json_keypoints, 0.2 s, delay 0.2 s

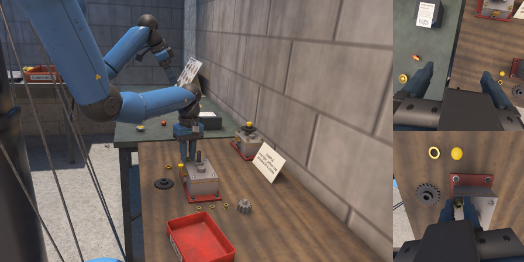R 432 55 90, 0 0 -100, 97 23 0, 21. L 412 350 318, 43 16 -89, 4 -99 -16, 94. Base. Camera 257 -781 517, 22 91 -36, 97 -22 4
{"right": {"points": [432.0, 55.8, 209.6, 412.4, 50.7, 89.6, 452.4, 60.1, 89.6]}, "left": {"points": [361.0, 331.2, 424.6, 414.2, 294.1, 308.7, 409.9, 406.5, 326.7]}, "base": [0.0, 0.0, 0.000]}

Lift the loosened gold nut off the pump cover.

{"right": {"points": [432.3, 56.1, 209.8, 416.6, 68.8, 89.8, 447.9, 42.2, 89.9]}, "base": [0.0, -0.2, 0.000]}
